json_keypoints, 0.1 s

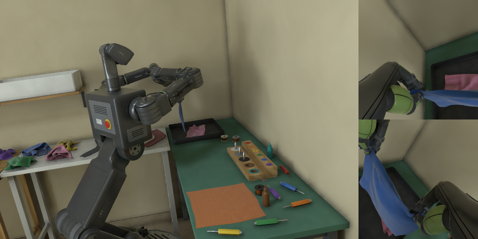R 489 95 257, 10 2 -100, 96 -25 9, 0, tips 13 46 121, 22 52 126, 3 57 124, -12 49 122, -27 50 109. L 607 238 254, 4 -9 -100, -97 25 -6, 0, tips 14 -48 121, 22 -57 127, 4 -59 123, -13 -53 122, -28 -55 109. Base. Camera -682 -1226 663, 63 72 -29, 72 -68 -12
{"right": {"points": [477.3, 92.3, 376.3, 479.0, 97.4, 256.0, 498.3, 92.4, 257.8], "thumb": [12.6, 45.7, 121.3], "index": [22.1, 52.0, 126.2], "middle": [3.4, 57.4, 123.8], "ring": [-12.1, 48.7, 122.0], "little": [-27.2, 49.6, 109.3]}, "left": {"points": [601.5, 248.4, 373.3, 596.9, 240.4, 253.2, 616.2, 235.3, 254.5], "thumb": [14.0, -47.8, 121.2], "index": [22.1, -57.1, 126.8], "middle": [4.0, -59.5, 123.3], "ring": [-12.7, -53.0, 121.9], "little": [-27.7, -54.9, 109.5]}, "base": [0.0, 0.0, 0.000]}

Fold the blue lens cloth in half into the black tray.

{"right": {"points": [476.1, 94.0, 368.4, 475.5, 99.7, 248.1, 494.9, 94.9, 249.4], "thumb": [20.2, 76.9, 102.4], "index": [18.3, 25.6, 112.3], "middle": [4.6, 50.2, 120.7], "ring": [-12.0, 48.5, 122.0], "little": [-27.1, 49.6, 109.3]}, "left": {"points": [600.4, 250.2, 366.1, 594.2, 243.5, 246.0, 613.6, 238.6, 247.0], "thumb": [20.1, -78.4, 102.2], "index": [18.9, -29.5, 113.6], "middle": [4.6, -54.6, 120.5], "ring": [-12.7, -52.9, 121.9], "little": [-27.6, -54.9, 109.5]}, "base": [0.1, 0.1, 0.000]}
